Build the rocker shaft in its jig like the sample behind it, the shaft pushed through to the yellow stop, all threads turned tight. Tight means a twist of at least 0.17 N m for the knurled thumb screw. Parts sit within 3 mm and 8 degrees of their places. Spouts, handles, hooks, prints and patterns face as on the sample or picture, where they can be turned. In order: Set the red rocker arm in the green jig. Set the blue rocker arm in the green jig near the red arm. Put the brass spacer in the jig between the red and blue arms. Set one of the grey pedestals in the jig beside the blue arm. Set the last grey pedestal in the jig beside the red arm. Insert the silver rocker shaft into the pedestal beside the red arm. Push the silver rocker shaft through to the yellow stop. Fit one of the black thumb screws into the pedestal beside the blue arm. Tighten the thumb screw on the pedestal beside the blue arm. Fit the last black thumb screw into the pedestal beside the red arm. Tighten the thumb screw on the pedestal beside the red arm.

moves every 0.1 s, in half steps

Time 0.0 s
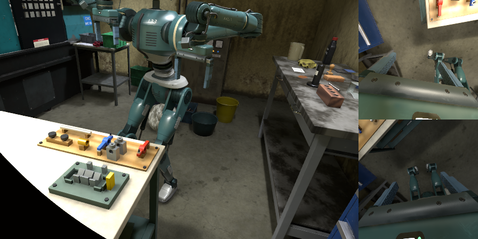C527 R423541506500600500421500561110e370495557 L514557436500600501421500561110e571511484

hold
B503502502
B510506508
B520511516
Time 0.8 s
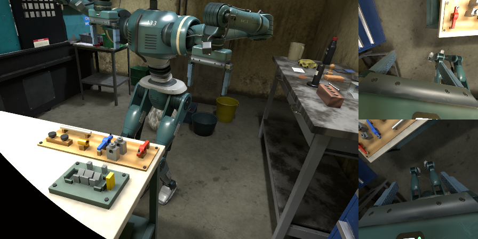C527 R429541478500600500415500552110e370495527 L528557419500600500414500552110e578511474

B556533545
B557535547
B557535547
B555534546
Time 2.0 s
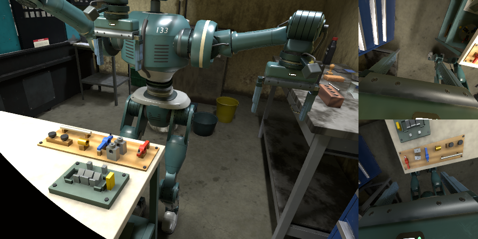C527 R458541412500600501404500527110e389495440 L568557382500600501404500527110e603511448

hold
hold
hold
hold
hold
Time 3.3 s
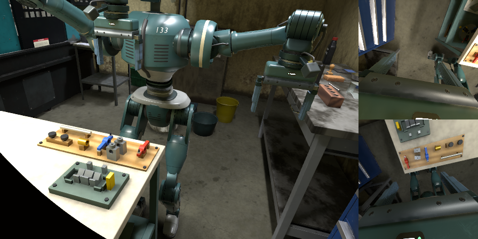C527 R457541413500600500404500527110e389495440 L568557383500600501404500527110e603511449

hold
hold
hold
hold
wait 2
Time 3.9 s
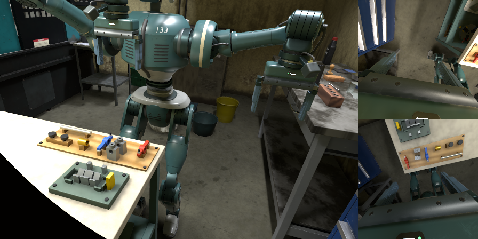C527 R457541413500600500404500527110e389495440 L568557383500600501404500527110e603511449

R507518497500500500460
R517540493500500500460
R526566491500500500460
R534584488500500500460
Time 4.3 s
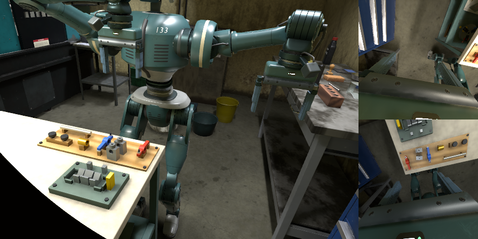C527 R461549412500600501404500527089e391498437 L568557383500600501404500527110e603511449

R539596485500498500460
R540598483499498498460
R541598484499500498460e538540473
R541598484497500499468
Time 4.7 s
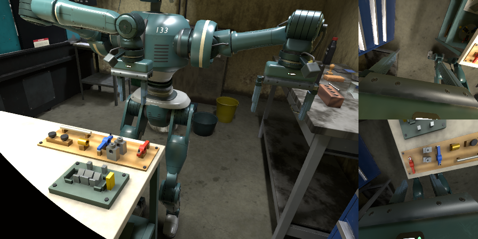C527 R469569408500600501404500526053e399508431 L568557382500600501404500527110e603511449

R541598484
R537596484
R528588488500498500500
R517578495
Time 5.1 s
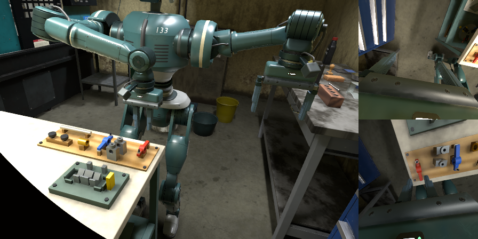C527 R476590405500600500403500526030e407518426 L568557382500600501404500527110e602511449

R507562497
R502544499
R500522500
hold
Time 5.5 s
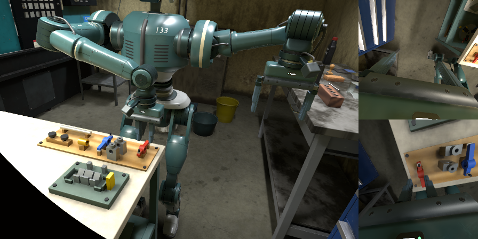C527 R477600405500600500403500525030e409524425 L568557382500600501404500527110e602511449

hold
hold
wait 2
R498500501
hold
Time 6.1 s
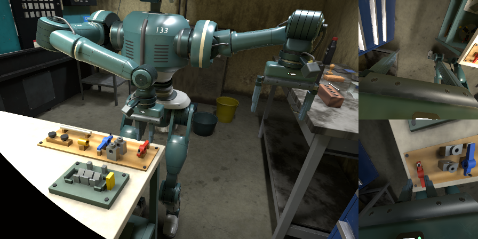C527 R477600405500600500403500525030e409524425 L568557383500600501404500527110e602511449

hold
hold
R496508500
R489516500502502499500
R489522500
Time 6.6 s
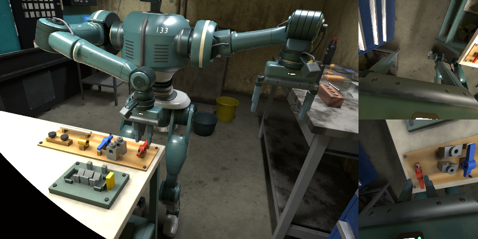C527 R476602405500600501403500526030e408525425 L568557383500600501404500527110e602511449

R491524500
R496526500
R498524501
R500522500
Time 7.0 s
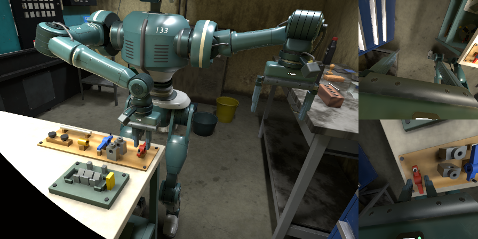C527 R475607405500600501403500526030e407528425 L568557383500600501404500527110e602511449

R500520500
R500514500
hold
hold
R500500500500500500482
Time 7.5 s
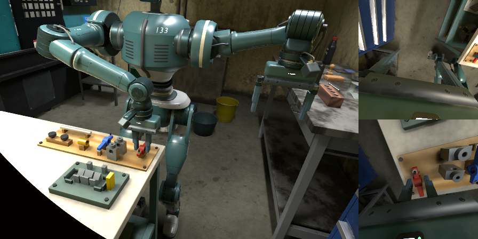C527 R475609405500600501403500526030e408529425 L568557383500600501404500527110e602511449

hold
hold
hold
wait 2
R500496500500500500493
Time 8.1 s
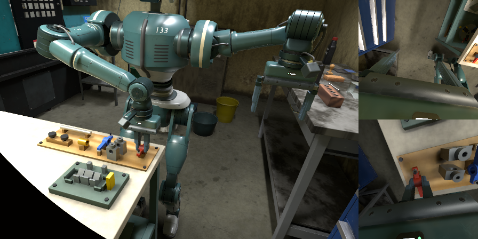C527 R475609405500600501403500526018e408529425 L568557383500600501404500527110e602511449

R500482500
R499462498
R496440495
R486428488
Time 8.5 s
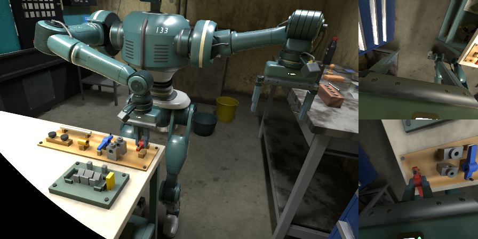C527 R475602405500600501403500526018e406525425 L568557383500600501404500527110e602511449

R463444466
R439472446
R426492436e459496511
R423498433
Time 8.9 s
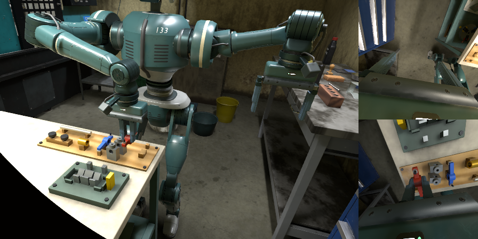C527 R464594395500600501403500526018e399522427 L568557382500600501404500527110e602511449

R425500432
R425502432
R425502432
R426502436
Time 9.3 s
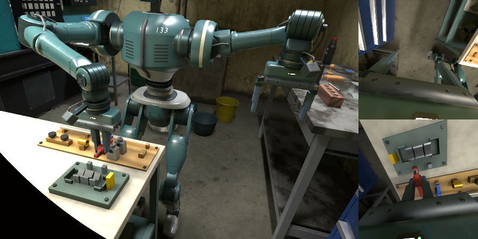C527 R447595381501600501403500526018e393524429 L568557382500600501404500527110e603511449

R433510442
R444520450498502501500
R467528469
R487528486
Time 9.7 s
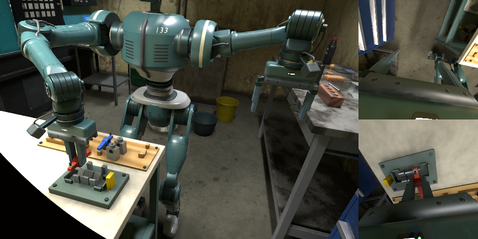C527 R436599371500600501404500527018e392528429 L568557382500600501404500527110e603511449

R498520496
hold
hold
hold
hold
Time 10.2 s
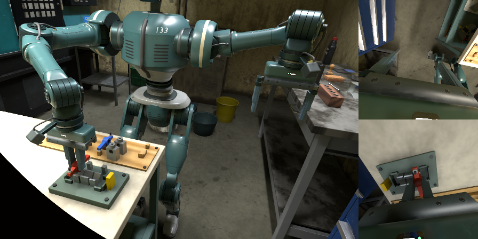C527 R435601370500600501404500527018e393529429 L568557383500600501404500527110e603511449

R501506502
R501512502
R501516502
R501514502
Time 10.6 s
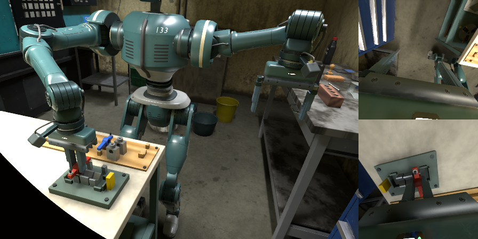C527 R436604371500600501404500527018e393531429 L568557383500600501404500527110e603511449

hold
R500502500
hold
hold
R500500500500498500512
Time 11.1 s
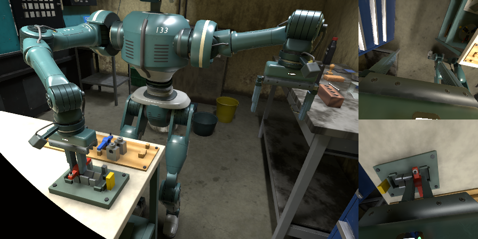C527 R436604371500600501404500527018e393531429 L568557383500600501404500527110e603511449

hold
hold
hold
R500498500
R500484500
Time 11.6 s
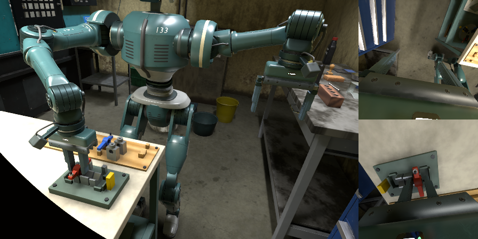C527 R436604371500600501403500526030e393531429 L568557383500600501404500527110e603511449

R499464503
R503446516
R506440534
R510462563e463458520
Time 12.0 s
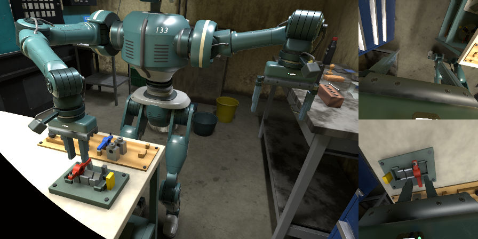C527 R436594374500600500403500526030e390525430 L568557382500600501404500527110e603511449

R511490587e459470522
R512506597
R512508599502502499500
R515510600
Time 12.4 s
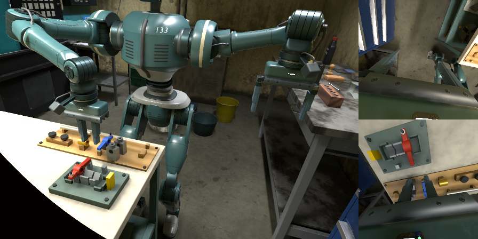C527 R439594393500600500404500527030e381520436 L568557383500600501404500527110e603511449

R516512598
R513518586
R509526572
R506532545
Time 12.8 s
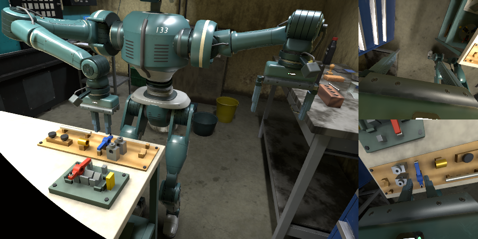C527 R442597412500600500404500527030e376521439 L568557383500600501404500527110e603511449

R504532520
R502520504
R500508500
hold
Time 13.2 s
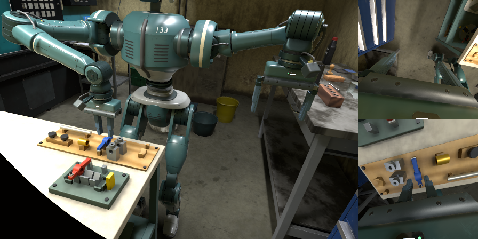C527 R442602414500600501404500527030e376523438 L568557383500600501404500527110e603511449

hold
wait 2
R500510500
R500520500
R500526500
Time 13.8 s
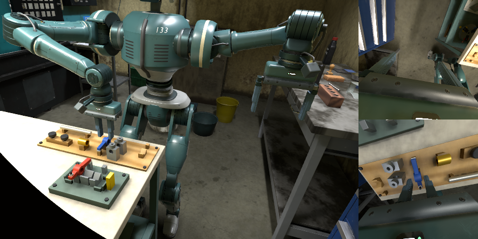C527 R442605414500600501404500527030e376524438 L568557383500600501404500527110e603511449

R500524500e508506494
R499522498
R499520498499500503482
R500514500
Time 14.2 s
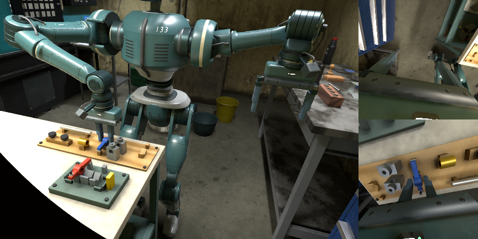C527 R442609414499600501404499527024e378526437 L568557383500600501404500527110e603511449

R500504500500500500500
R500500500
R500496500
R500480500
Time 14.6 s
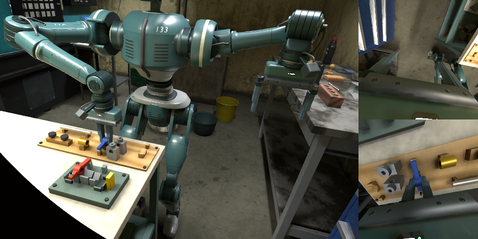C527 R442609414500600501404499527018e378526437 L568557383500600501404500527110e603511449

R500458500500500500493
R500430500
R500412496500508500500
R503426481500538500500
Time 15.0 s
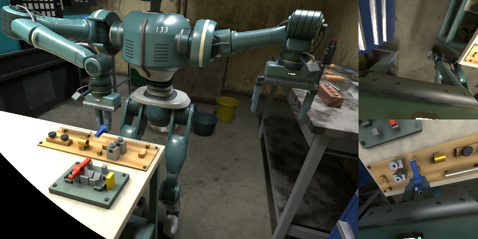C527 R442594413500600500405500532018e376519439 L568557383500600501404500527110e603511449

R505454465500568500500
R506482454500586500500e521488489
R506498449500594500500e525488487
R506506449500596500500
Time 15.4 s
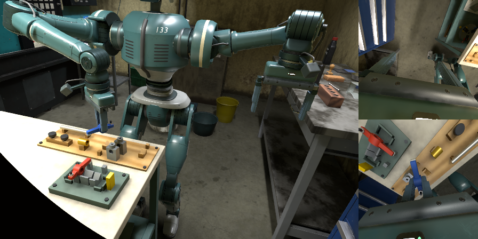C527 R444591404500600501443499582018e380516437 L568557383500600501404500527110e603511449

R506504449500596500500
R505506452500596500500
R505506452498598501500
R507506451498596501500
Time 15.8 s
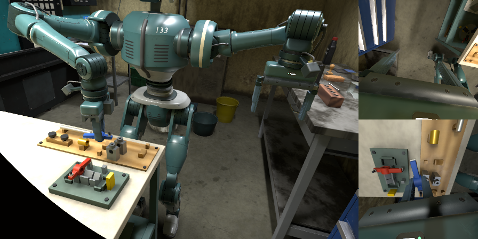C527 R445592393500600501510499599018e385516434 L568557383500600501404500527110e602511449

R506504449500596500500
R505506450500596500500e531498486
R505504450498596501500
R506504449498596501500
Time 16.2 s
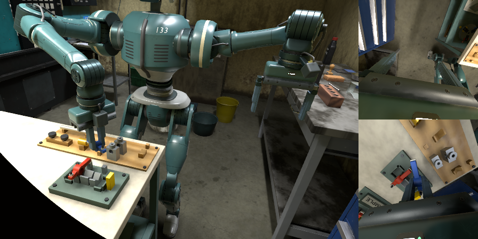C527 R446593383500600501572499569018e392517431 L568557383500600501404500527110e602511449

R507504451500596500500
R505506452500596500500
R505506452498596501500
R506514454498592501500
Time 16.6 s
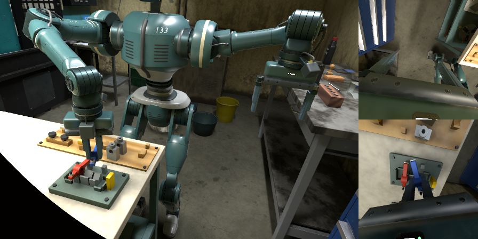C527 R447595372500600501600500506018e400519427 L568557383500600501404500527110e602511449

R506522458500582500500
R503530472500552500500
R502532488500522500500
R501520497498506501500
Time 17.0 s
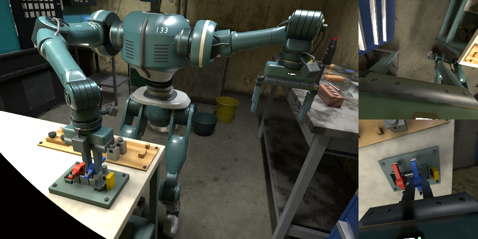C527 R448601367500600501596500474018e406524425 L568557382500600501404500527110e603511449

R500508500
hold
hold
R497504499
R498512501
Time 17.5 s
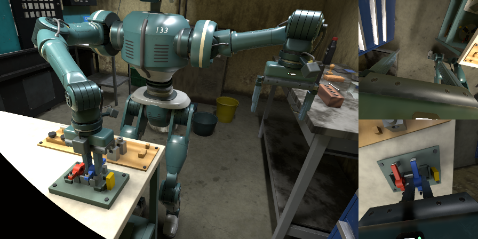C527 R448602367500600500596500474018e406525425 L568557383500600501404500527110e603511449

R500516500
R500514500
R500508500
hold
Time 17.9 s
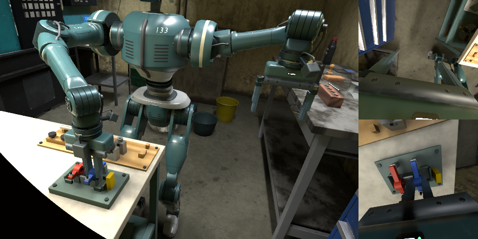C527 R447604367500600501596500474018e407526425 L568557382500600501404500527110e603511449

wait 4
R502500499
hold
hold
hold
R500500500500500500512
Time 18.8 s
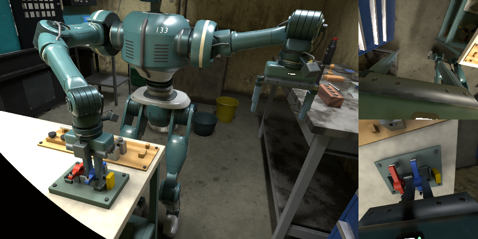C527 R448604367500600501596500474018e407527425 L568557383500600501404500527110e603511449

hold
hold
hold
R500490500
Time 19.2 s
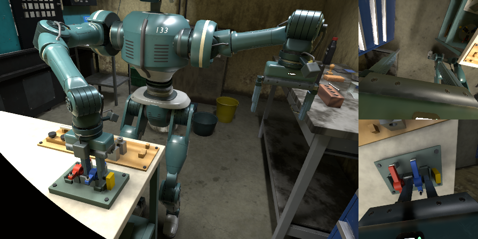C527 R448604367500600501596500474030e407527425 L568557383500600501404500527110e603511449

R500470500
R495448509500492500500
R488430523500478500500
R473442544500454500506
